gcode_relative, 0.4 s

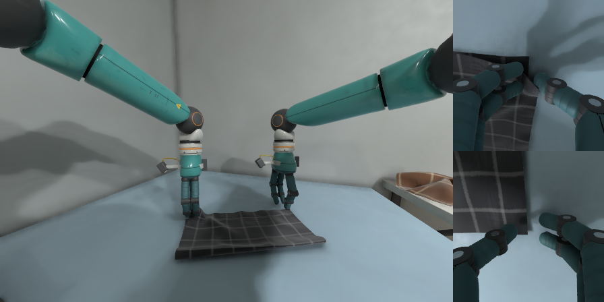R 601 -214 -13, -9 -1 -100, 99 5 -9, 23, tips 0 -21 146, 12 19 147, -12 19 147. L 580 49 -12, -9 -2 -100, 100 4 -9, 11, tips 0 14 145, 12 -14 146, -12 -13 146. Base. Head -5 8. Camera 194 -8 197, 99 -9 -14, -9 -100 0

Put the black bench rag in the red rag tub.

T1 G91 G1 X0.7 Y-2.1 Z16.4 A-0.2 B-2.3 C0.5 S58.2
T1 M100 (thumb) 0.0 -18.4 0.1
T1 M100 (index) 0.0 19.1 0.2
T1 M100 (middle) 0.0 17.6 -0.2
T2 G91 G1 X0.8 Y-0.1 Z26.9 A0.1 B-3.2 C-2.9 S36.5
T2 M100 (thumb) 0.0 15.2 0.1
T2 M100 (index) 0.0 -15.7 0.7
T2 M100 (middle) 0.0 -16.8 0.7
